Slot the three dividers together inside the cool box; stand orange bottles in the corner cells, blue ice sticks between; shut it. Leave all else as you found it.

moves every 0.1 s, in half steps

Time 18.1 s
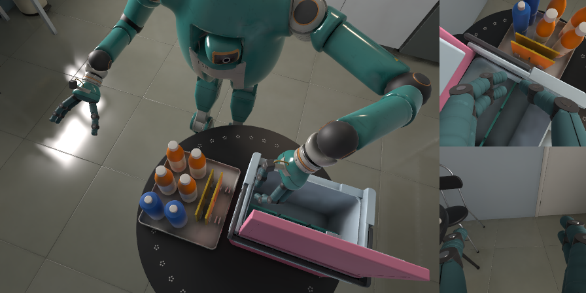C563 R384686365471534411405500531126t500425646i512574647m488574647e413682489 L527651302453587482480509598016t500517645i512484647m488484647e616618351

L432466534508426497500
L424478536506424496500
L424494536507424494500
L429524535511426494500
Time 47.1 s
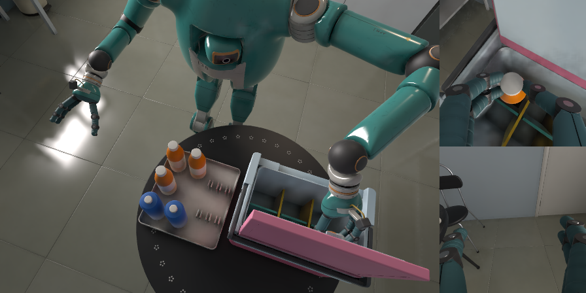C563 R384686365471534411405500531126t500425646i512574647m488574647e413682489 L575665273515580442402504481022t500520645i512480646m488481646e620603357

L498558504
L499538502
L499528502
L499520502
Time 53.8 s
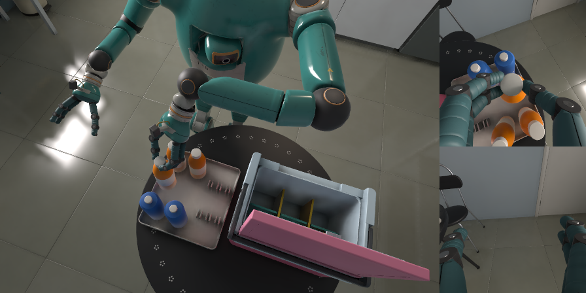C563 R384686365471534411405500531126t500425646i512574647m488574647e412682489 L464656322459579454429504570022t500520645i512480646m488480646e561609332

L563394474501502498500
L568394472503504499500
L570390473503504499500
L571396471
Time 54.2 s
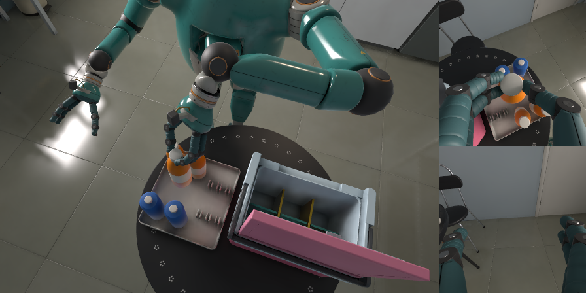C563 R384686365471534411405500531126t500425646i512574647m488574647e412682489 L478632316458580456431504572022t500520645i512480646m488480646e576597335

L577400467501504498500
L587414463501506498500
L598432457501506498500e576476536
L608452450501506498500
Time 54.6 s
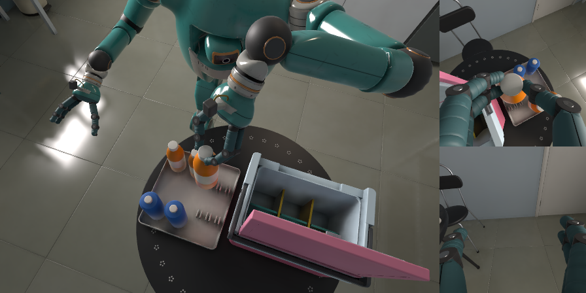C563 R384686365471534411405500531126t500425646i512574647m488574647e413682489 L497614308458580458433504574022t500520645i512480646m488480646e592591341

L612472449501508498500
L616494446501510498500
L616500445500510500500
L602518447500508500500
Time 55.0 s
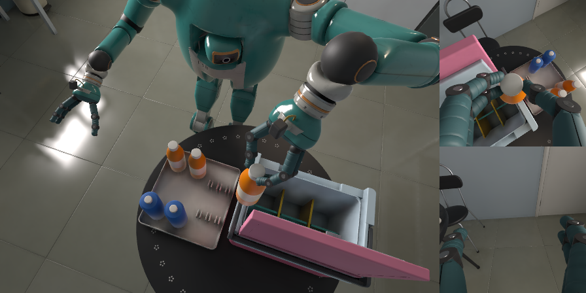C563 R384686365471534411405500531126t500425646i512574647m488574647e413682489 L522611296455581461438504579022t500520645i512480646m488480646e609593350

L577540456500506500500
L545550469500504500500
L518544484
L502528494
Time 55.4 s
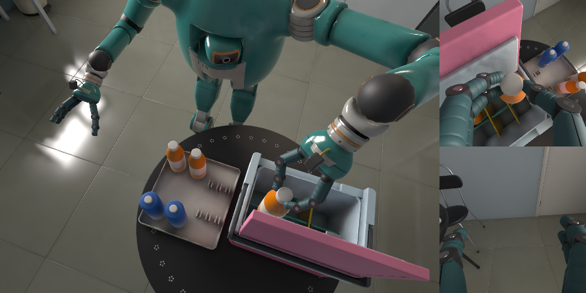C563 R384686365471534411405500531126t500425646i512574647m488574647e413682489 L533620288454580463441503581022t500520645i512480646m488480646e616597354

L500512500
L500500500498500499500
L500498500
hold
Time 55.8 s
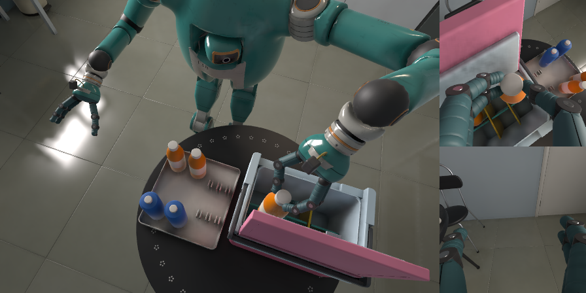C563 R384686365471534411405500531126t500425646i512574647m488574647e413682489 L533622288454580462441504581022t500520645i512480646m488480646e616597354

L499508502
L499526502
L502552501e510510506
L502576501499502502500e515514511
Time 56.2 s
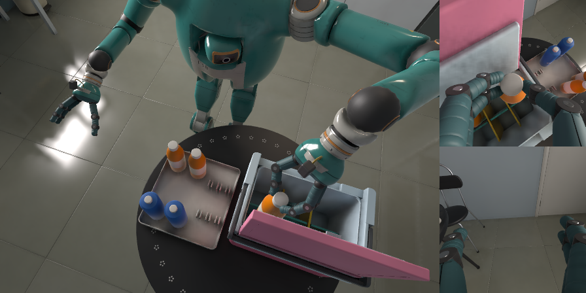C563 R384686365471534411405500531126t500425646i512574647m488574647e413682489 L533628288454580462441504581022t500520645i512480646m488480646e617599355

L501594503e512520507
L501596503
L501600503
L501598503
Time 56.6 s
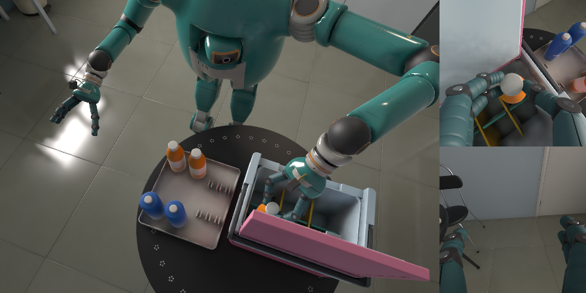C563 R384686365471534411405500531126t500425646i512574647m488574647e413682489 L533650288453580462442504581022t500520645i512480646m488480646e620604356

L503588503
L503582503
L501566503
L502548501
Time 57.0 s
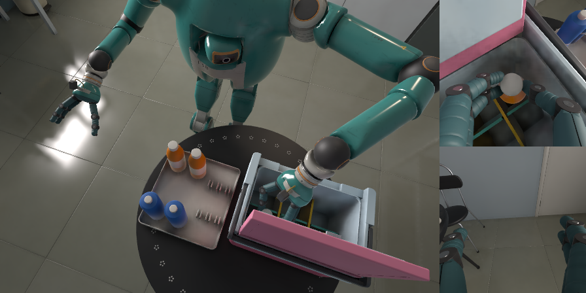C563 R384686365471534411405500531126t500425646i512574647m488574647e413682489 L534668289453580462442504581022t500520645i512480646m488480646e620611355

L502530501
L502522501
L502516501
L500506500
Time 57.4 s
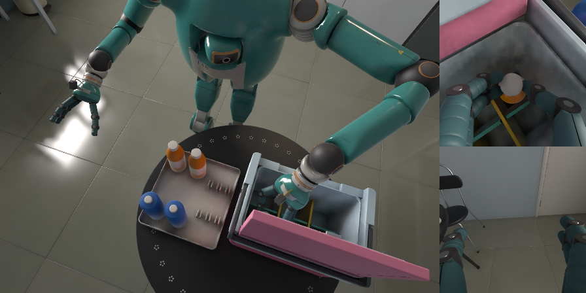C563 R384686365471534411405500531126t500425646i512574647m488574647e413682489 L534674288453580462442504581022t500520645i512480646m488480646e620613355

hold
hold
L500502500500502500500t500485494i500513496m500513496
L500500500500504500500t500495499i500505499m500504499
L500486500500504500500t500501500i500499500m500499500e500486500
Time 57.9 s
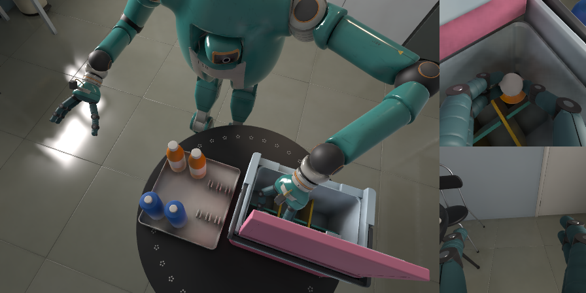C563 R384686365471534411405500531126t500425646i512574647m488574647e413682489 L534674288453580463443504582023t500520645i512480647m488480646e620613355

L501464503t500502500i500498500m500498500
L500430511499498497500t500502500i500497500m500497500
L500410526502494496500t500504500i500495500m500496500
L487402547503492493500t500507500i500493500m500494500
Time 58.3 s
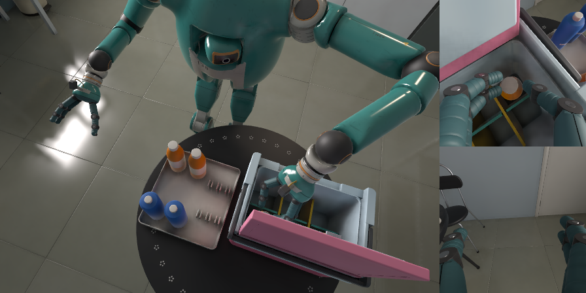C563 R384686365471534411405500531126t500425646i512574647m488574647e413682489 L534661291454580462442505581029t500523645i512477647m488476647e621606357

L471404564504490491500t500507500i500494500m500495500
L443436580505490489500
L419470590507490488500m500498500
L407488593508490486500e423496435
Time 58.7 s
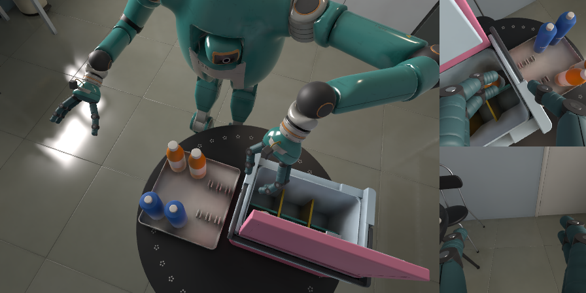C563 R384686365471534411405500531126t500425646i512574647m488574647e413682489 L523647309464585462436507577041t500530645i512471647m488472647e615602353

L402494594505490487500e401490431
L402502594505490487500
L407516589507490488500
L408536574506492490500
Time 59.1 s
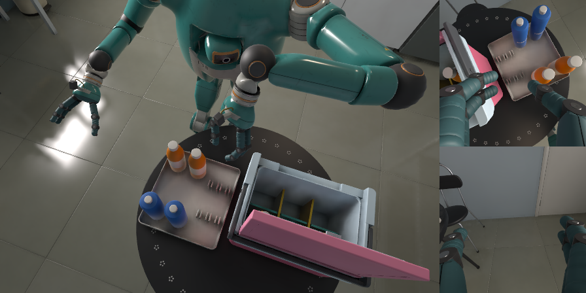C563 R384686365471534411405500531126t500425646i512574647m488574647e413682489 L503647329475590464432511572042t500530645i512471647m488471647e590601338

L418560557506492490500
L433576537506494492500
L449578518502496494500
L466564508502496496500
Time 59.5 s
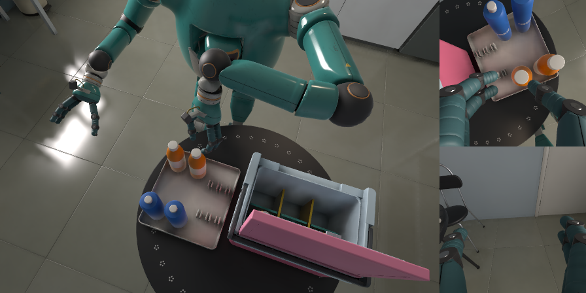C563 R384686365471534411405500531126t500425646i512574647m488574647e413682489 L488663338484593466429513569042t500530645i512471647m488471647e568609332

L481542503
L491522501
hold
L500500500
hold
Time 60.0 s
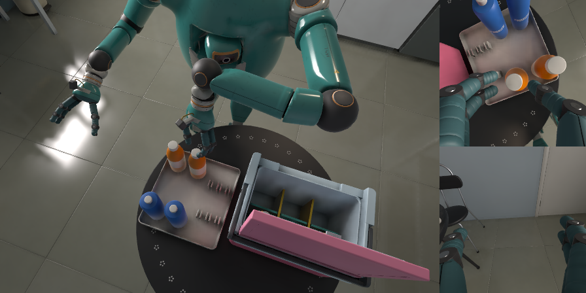C563 R384686365471534411405500531126t500425646i512574647m488574647e413682489 L485668339485593466429513569042t500530645i512471647m488471647e564612332

L500502500
L500512500
L500524500
L500532500
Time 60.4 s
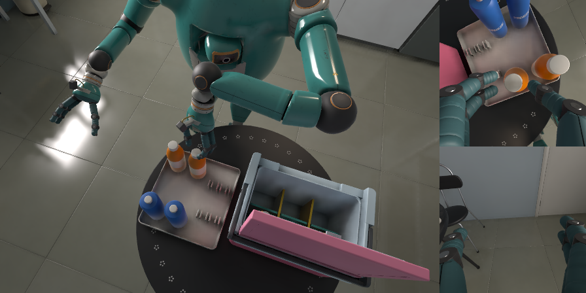C563 R384686365471534411405500531126t500425646i512574647m488574647e413682489 L485672339484593466429513569042t500530645i512471647m488471647e564614332

L500536500
L500532500e498512499
L500526500
L500514500
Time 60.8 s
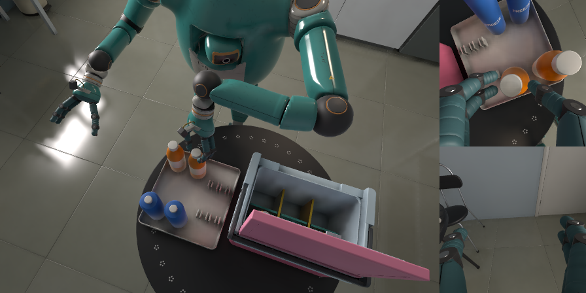C563 R384686365471534411405500531126t500425646i512574647m488574647e413682489 L485678339484593466429513569042t500530645i512471647m488471647e564617332

hold
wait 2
Lt500495500i500505500m500505500
hold
Lt500495500i500506500m500505500
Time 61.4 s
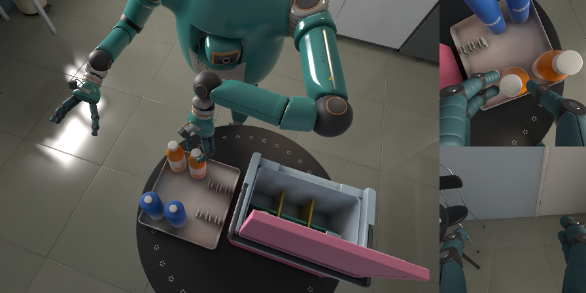C563 R384686365471534411405500531126t500425646i512574647m488574647e413682489 L485679339484593466429513569035t500527645i512474647m488474647e564618332

Lt500495500i500506500m500505500
Lt500495500i500506500m500505500
Lt500495500i500506500m500505500
Lt500495500i500500499m500505500
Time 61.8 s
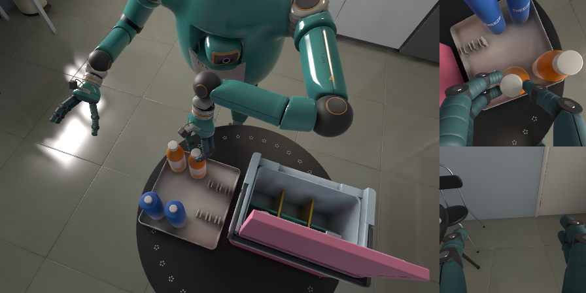C563 R384686365471534411405500531126t500425646i512574647m488574647e413682489 L485678339484593466429513569025t500522646i512479647m488479647e564618332

Lt500497499i500504499m500503499
Lt500489496i500511497m500508497
Lt500482492i500517494m500514494
L500490500t500485494i500513495m500511496
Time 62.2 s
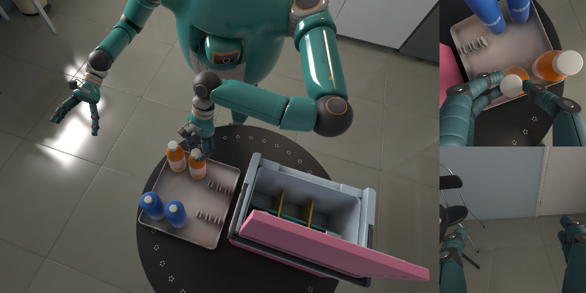C563 R384686365471534411405500531126t500425646i512574647m488574647e413682489 L485678339484593466429513569022t500520645i512481647m488481646e564618332

L500470500i500513496m500511497
L501440498500500500500t500484494i500513496m500512497
L503412499t500482493i500515495m500513496
L509394495501496498500t500480492i500517494m500515495
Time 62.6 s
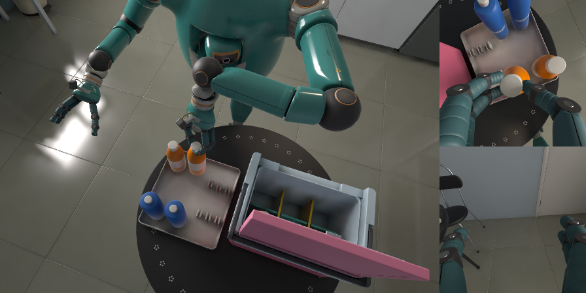C563 R384686365471534411405500531126t500425646i512574647m488574647e413682489 L486664338485593466428513569022t500520645i512481647m488481647e565611332

L515384489501492498500t500479491m500516494
L525378482503490499500
L531374478503488499500
L538374477501486498500
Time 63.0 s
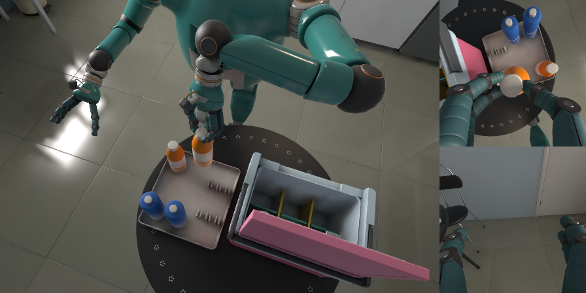C563 R384686365471534411405500531126t500425646i512574647m488574647e413682489 L492637334488594467423513563021t500520645i512481647m488481647e569597334

L543378475501486498500e532432522
L557388467503486499500e547424533
L575402462503484499500e561426541
L593424454501480498500e574450540
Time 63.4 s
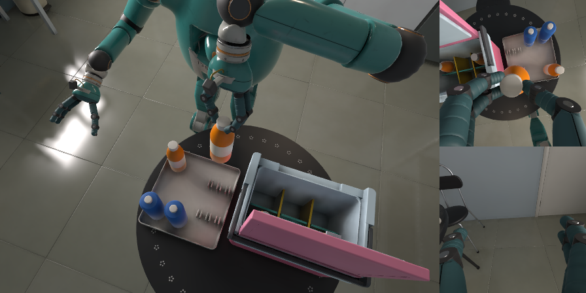C563 R384686365471534411405500531126t500425646i512574647m488574647e413682489 L506614326493594467416512553021t500520645i512481647m488481647e580581341

L608452450501480498500e580482536
L615476448501480498500e586502534
L619494448501480498500e584516533
L621494449498482499500e584514542
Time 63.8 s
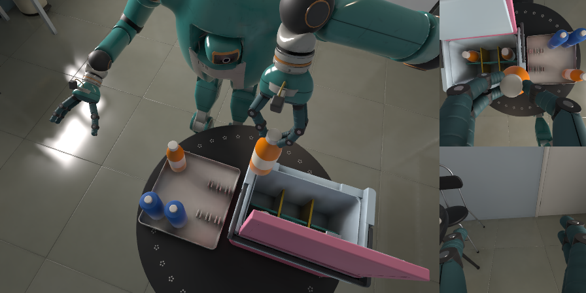C563 R384686365471534411405500531126t500425646i512574647m488574647e413682489 L531610314498594467409513540021t500520645i512481647m488481647e598580348

L621502449498482499500
L621502449500482500500
L621500449500482500500
L619502448501482498500
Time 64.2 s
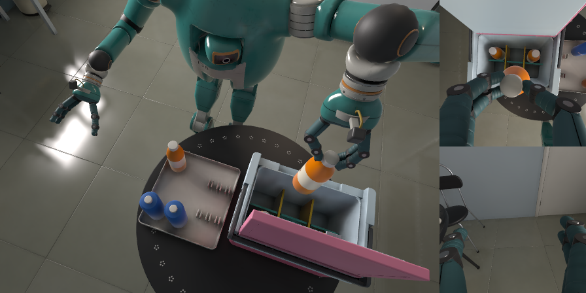C563 R384686365471534411405500531126t500425646i512574647m488574647e413682489 L558611302502594467405512528021t500520645i512481647m488481647e614584357

L621500449499482497500
L607514456499484497500
L584538466500486500500
L553548477500492500500
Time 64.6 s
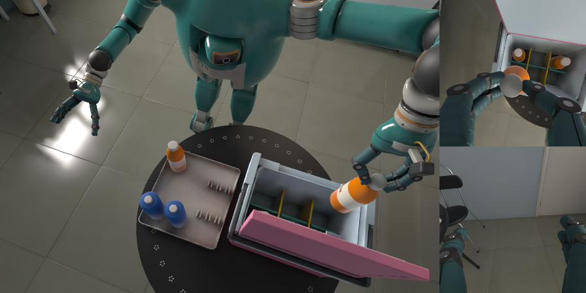C563 R385686365471534411405500531126t500425646i512574647m488574647e413682489 L580616293506595468402512517021t500520645i512481647m488481647e621588363

L524544490
L503528499498498499500
L497510501
hold
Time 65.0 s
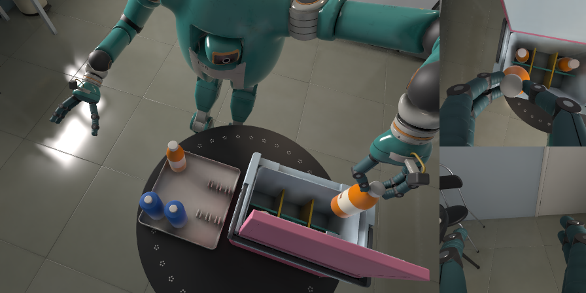C563 R384686365471534411405500531126t500425646i512574647m488574647e413682489 L581622292507594467402513516021t500520645i512481647m488481647e623589365

hold
L499518502
L499540502
L502566501
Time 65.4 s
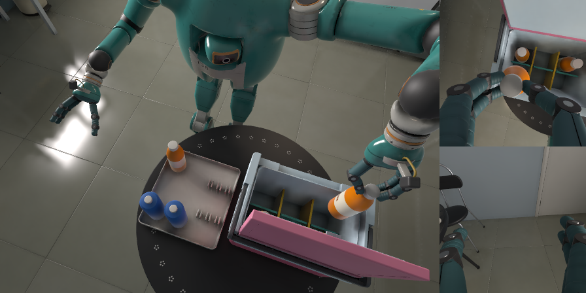C563 R384686365471534411405500531126t500425646i512574647m488574647e413682489 L581628292507594467402513516021t500520645i512481647m488481647e624590366

L502586501497500501500
L500596500e512506514
L500596500e507508505
L496594498
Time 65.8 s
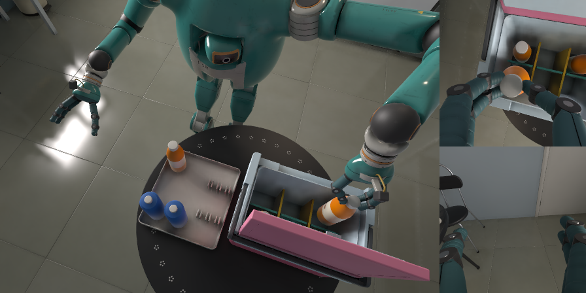C563 R384686365471534411405500531126t500425646i512574647m488574647e413682489 L581649292507594466402513515021t500520645i512481647m488481647e626592368

L496596500
L496584498
L496574498498500499500
L498556499
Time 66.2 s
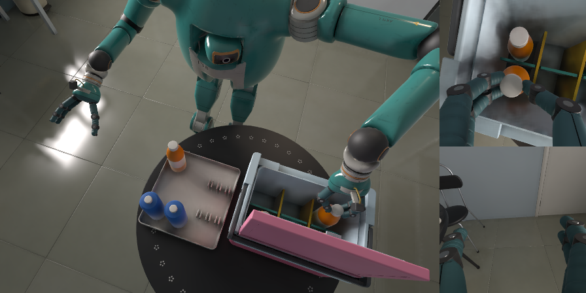C563 R384686365471534411405500531126t500425646i512574647m488574647e413682489 L580668292507594466402513515021t500520645i512481647m488481647e626597365

L500538500
L500526500
L499520502
L499510502
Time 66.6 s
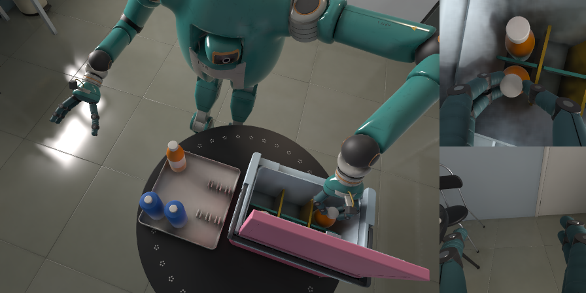C563 R384686365471534411405500531126t500425646i512574647m488574647e413682489 L580674291507594466402513515021t500520645i512481647m488481647e626599364

hold
hold
hold
L500500500500504500500t500489496i500509497m500508497
L500498500t500501500i500501500m500501500
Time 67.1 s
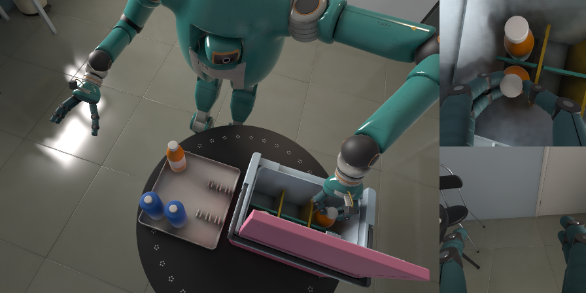C563 R384686365471534411405500531126t500425646i512574647m488574647e413682489 L580674291506594466402513517022t500520645i512481647m488481647e626599364

L500486500500502500500t500501500i500499500m500499500
L498468499500502500500t500502500i500497500m500497500
L490438498502504501500t500503500i500496500m500496500
L478418500504506502500t500506500i500493500m500493500
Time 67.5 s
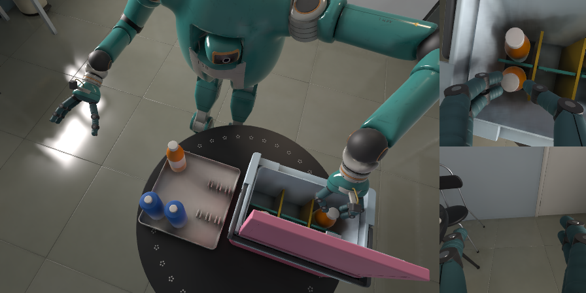C563 R384686365471534411405500531126t500425646i512574647m488574647e413682489 L579664291505594466403512519029t500524645i512477647m488478647e626598365

L461404501504510502500
L442402508504512502500e480476485
L418432531506514502500m500499500
L397464550506516502500
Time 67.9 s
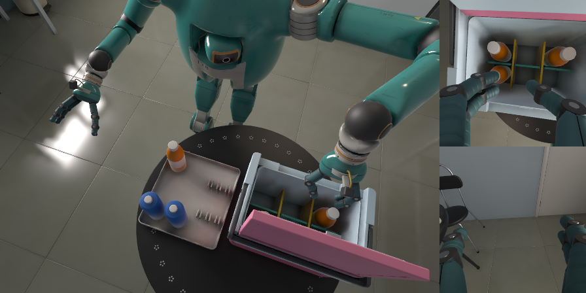C563 R384686365471534411405500531126t500425646i512574647m488574647e413682489 L564647296501595469405510529038t500528645i512473647m488473647e622593362

L390488560506518502500
L389496564506518502500
L389498564506518502500e455494457
L389498564503518503500e445494455
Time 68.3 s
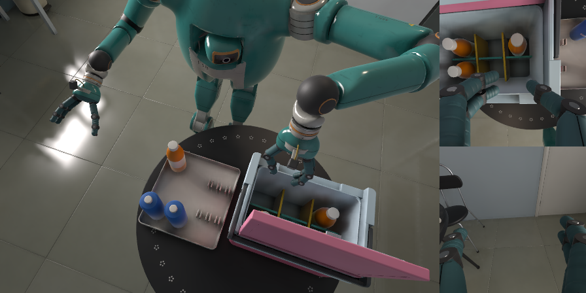C563 R384686365471534411405500531126t500425646i512574647m488574647e413682489 L539646311495596472410508542038t500528645i512473647m488473647e614593354

L388498566505516504500e439498453
L391498565506516502500e427494452
L389498562506518502500
L389502564505518504500
